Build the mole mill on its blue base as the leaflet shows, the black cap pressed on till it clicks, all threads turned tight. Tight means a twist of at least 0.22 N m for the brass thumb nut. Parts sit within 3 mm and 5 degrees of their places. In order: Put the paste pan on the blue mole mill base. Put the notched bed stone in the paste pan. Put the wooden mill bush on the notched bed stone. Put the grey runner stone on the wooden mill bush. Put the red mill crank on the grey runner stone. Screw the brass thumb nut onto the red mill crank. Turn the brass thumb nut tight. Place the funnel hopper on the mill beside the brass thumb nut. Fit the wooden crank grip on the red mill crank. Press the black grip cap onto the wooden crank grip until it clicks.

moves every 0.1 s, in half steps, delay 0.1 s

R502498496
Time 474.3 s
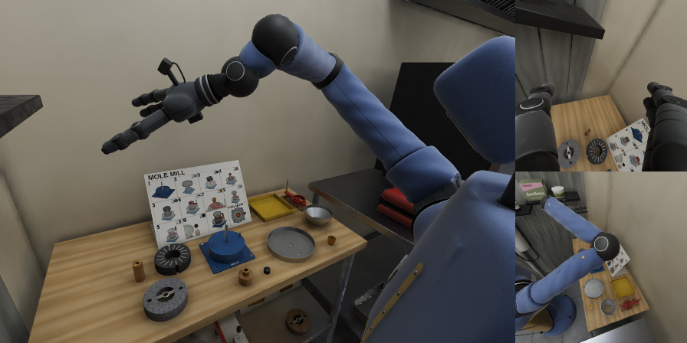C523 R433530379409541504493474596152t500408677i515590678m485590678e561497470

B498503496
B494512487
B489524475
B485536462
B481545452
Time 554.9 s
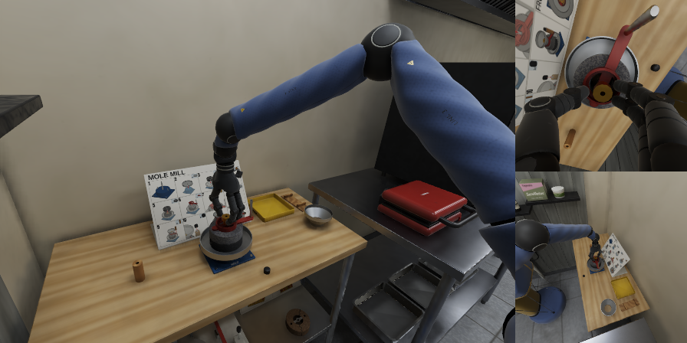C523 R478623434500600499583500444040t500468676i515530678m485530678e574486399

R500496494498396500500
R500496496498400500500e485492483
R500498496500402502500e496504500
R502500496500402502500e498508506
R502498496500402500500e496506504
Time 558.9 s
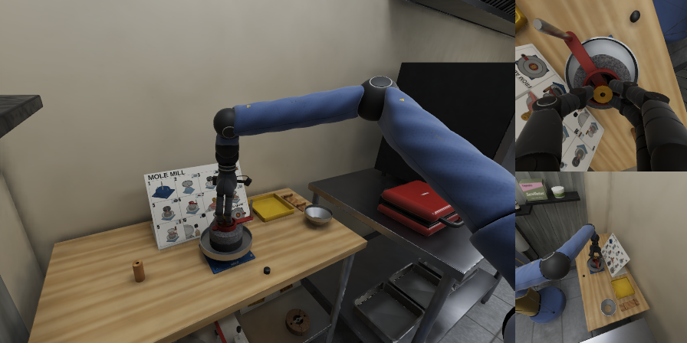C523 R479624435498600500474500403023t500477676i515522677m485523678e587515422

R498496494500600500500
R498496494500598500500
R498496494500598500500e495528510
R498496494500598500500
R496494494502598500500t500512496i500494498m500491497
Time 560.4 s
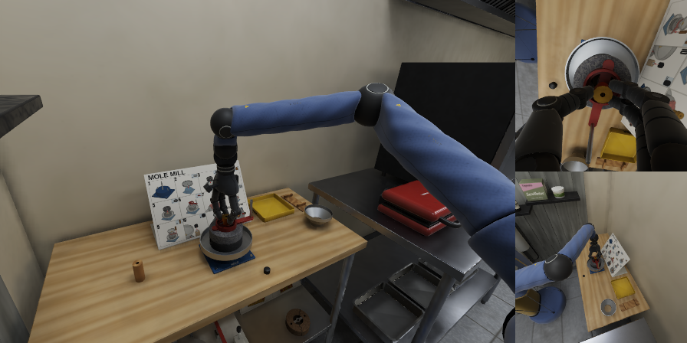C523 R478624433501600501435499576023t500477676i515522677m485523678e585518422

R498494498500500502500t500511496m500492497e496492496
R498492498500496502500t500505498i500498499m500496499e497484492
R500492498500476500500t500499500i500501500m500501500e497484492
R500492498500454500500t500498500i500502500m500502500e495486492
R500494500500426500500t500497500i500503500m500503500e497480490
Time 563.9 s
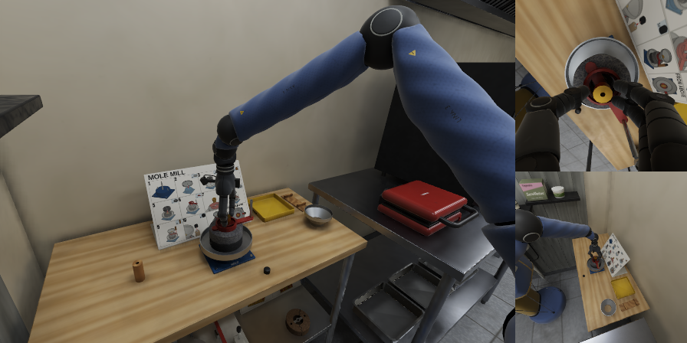C523 R478623434500600501498499600039t500468677i515530678m485530678e570480390

hold
R500498496t500502500i500498500m500499500e499516514
R500500496t500505500i500495500m500490500e501520520
Rt500505500e499516516
Rt500505500i500495500m500495500
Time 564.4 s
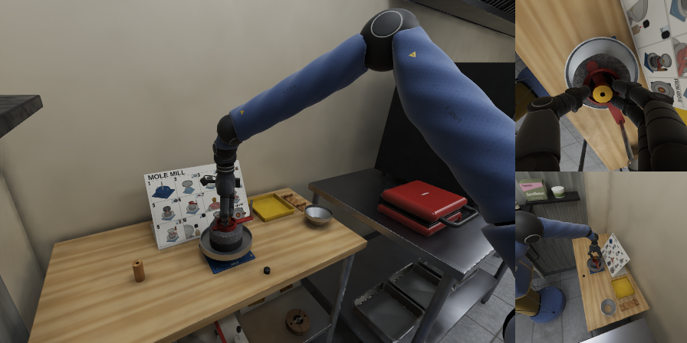C523 R478624434500600501497499600031t500472677i515527678m485524678e571482392

R498498496t500505500i500495500
R498498496500504500500t500505500i500495500
R498498496500522500500t500505499i500497499m500494499
R498498498500546500500t500507497i500495498m500490497
R498498498500574500500t500509496i500494497m500488496
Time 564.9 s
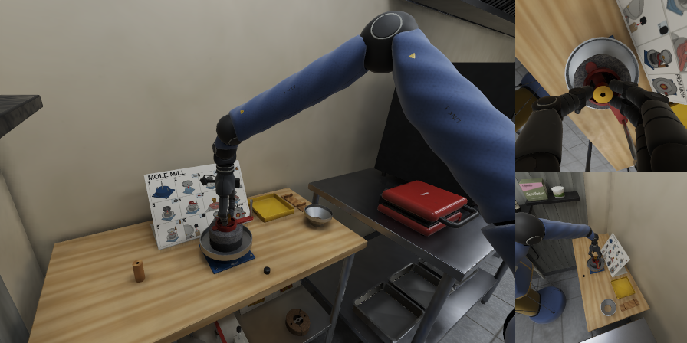C523 R478624434500600501514499599025t500476677i515523678m485524678e572483395

R498498498500596500500t500511496i500492498m500487497
R498496498500606500500i500492498
R498496498500610500500t500513496i500491498m500487497
R498498496500608500500m500487496
R498496496500608500500t500512496i500493498m500488496e509542535
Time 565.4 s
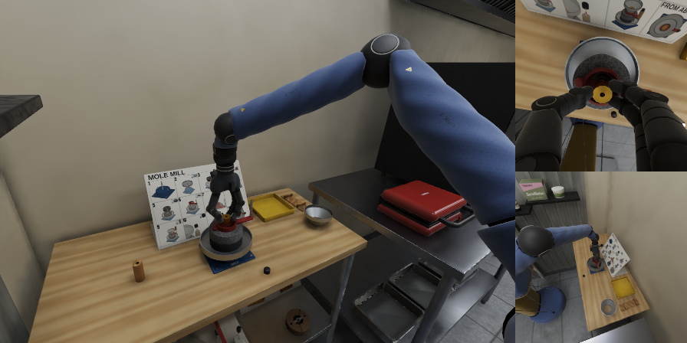C523 R478624434500600500583500555023t500476676i515521678m485523679e577491403

R498496498500608498500t500510497i500494498m500489497
R498496496500610498500t500509497m500490497
R500496496502606500500t500508497i500495498m500491497
R500498496502604500500i500496498
R500496496500604500500t500507497e508538525
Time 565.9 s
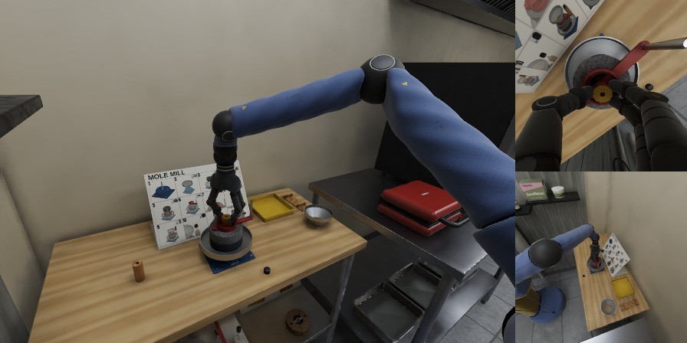C523 R478624434500600499588500452024t500476677i515522678m485523679e582503414

R500496496500604500500t500508497
R500496496502604500500t500509497i500495499m500491497
R500496496500602500500t500511496i500494498m500490496
R500496496500602500500e503536520
R500496496500604500500
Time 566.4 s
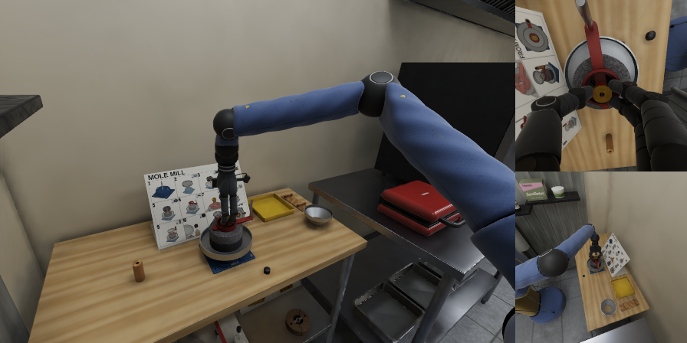C523 R478624435499600499513499401023t500476676i515521677m485522678e585512420

R500496496502604500500m500490497
R500496496500600500500e499532516
R500496496500598500500t500512496m500489497
R498496496500598500500
R500496496502600500500
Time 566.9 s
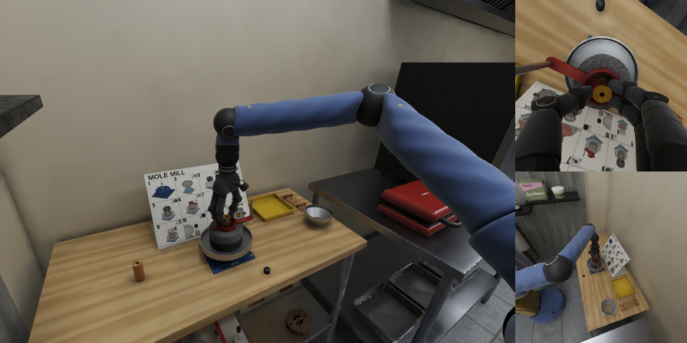C523 R479624434498600500435499424023t500476676i515521677m485522678e587518423

R500496496502600500500e495526508
R498496496500598500500
R498496496500596500500e492522507
R498496496500592500500e492508501
R498496494500590500500t500511497i500495499m500490497e492494495
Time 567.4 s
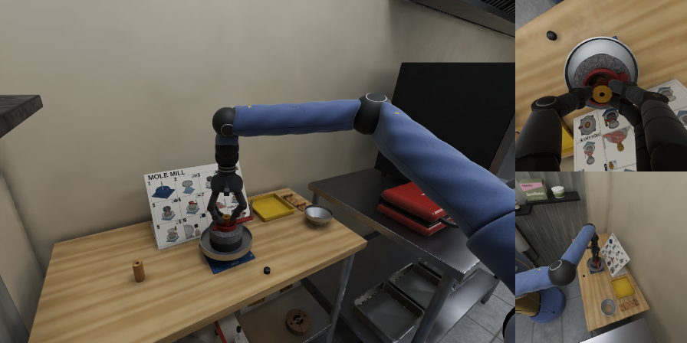C523 R479624434499600501401499511023t500476676i515521677m485522678e587524426

R498496496500590500500e491488493
R498496496500586500500e492490495
R498496496500574500500t500510497i500496499e491482491
R500496496502554500500m500491497e491474487
R500496496502528500500t500509497i500497499
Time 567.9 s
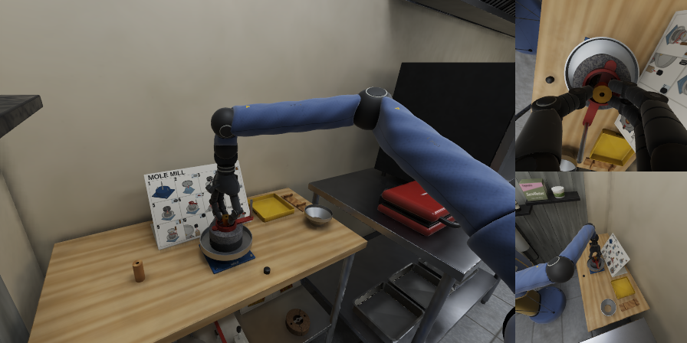C523 R478624434500600501429499570023t500476677i515521678m485522678e585521424

Rm500492497
Rt500508497
Ri500497499
Rt500505498i500498499m500494498e496496496
R500494496t500501500i500499500m500499500
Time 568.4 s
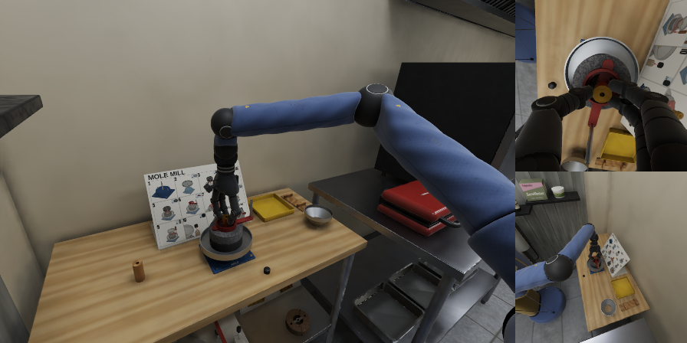C523 R478624434500600501434499575024t500476677i515522678m485522678e585518423

R500494496500494500500t500499500i500501500m500501500e493486492
R500494498500474500500t500498500i500502500m500502500e495482490
R500494498500448500500t500497500i500504500m500503500
R500496498500422500500t500495500i500505500m500506500
R500498498500406500500t500494500i500506500m500506500e495478488
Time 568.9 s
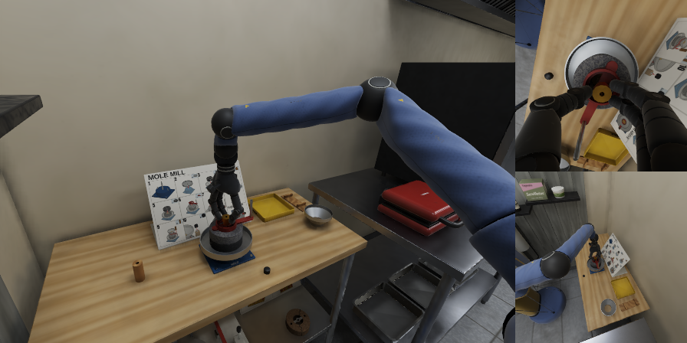C523 R478623434500600501417499555030t500473677i515525678m485525679e585514421

R500500498500398500500i500505500
R500498498500396500500e493472482
R500496500500398500500
R500496500500398500500e491472481
R500496498500396500500
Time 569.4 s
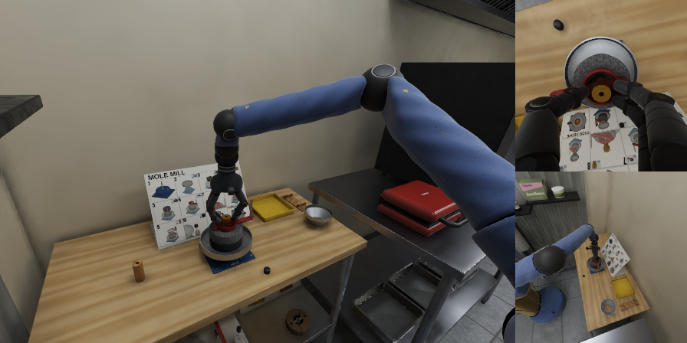C523 R478624434499600501409499458040t500467677i515530678m485530679e584504415

R498498498500396500500t500501500e484470477
R498498498500396500500
R498496498500396500500
R498496498500396500500e480472473
R498498498500394500500
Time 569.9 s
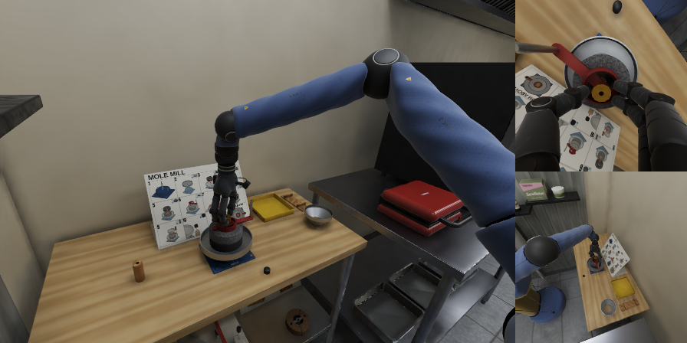C523 R478624435499600500483500401040t500468677i515530678m485530679e580496408

R498496496500392500500e475468466
R498498496500392500500
R498496498500392500500e473470464
R498496496500392500500
R498496496500392502500e471472462
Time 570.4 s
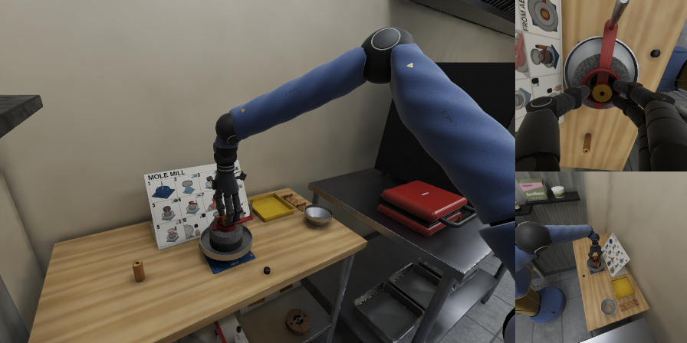C523 R478624434500600499574499432040t500468677i515530678m485530679e574486398

R498498496500392502500
R500498496500394500500e474484472
R500496494500400500500e485498489
R500498494500402500500e492504501
R502498496500402500500e494506502
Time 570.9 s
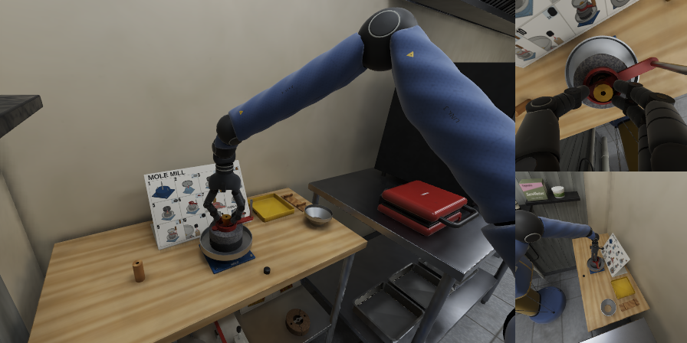C523 R477623434500600500599500512040t500468677i515530678m485530679e570481391

R500498496500402500500e494506502
R500498496500402500500e496508502
R500496496500402500500e496506504
R502496496500402500500e496506504
R502496496500402500500e496506504
